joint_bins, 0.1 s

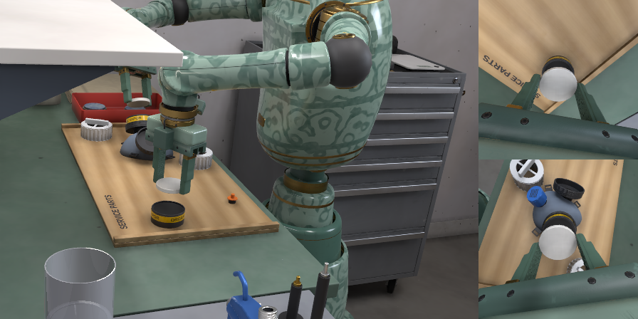R joints 84 30 -84 95 -100 72 -91, 482 -9 119, -9 57 -82, 79 54 29, 57. L joints 102 75 -106 99 -118 92 -142, 452 444 92, 1 0 -100, -65 76 -1, 57. Torso joints 306. Base. Camera 631 1540 570, -25 -90 -35, -97 23 11

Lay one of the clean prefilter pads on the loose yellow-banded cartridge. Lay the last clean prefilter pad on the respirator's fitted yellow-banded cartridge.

128 128 128 128 128 128 128 127 128 128 128 127 128 128 128 128 128 128 128 128
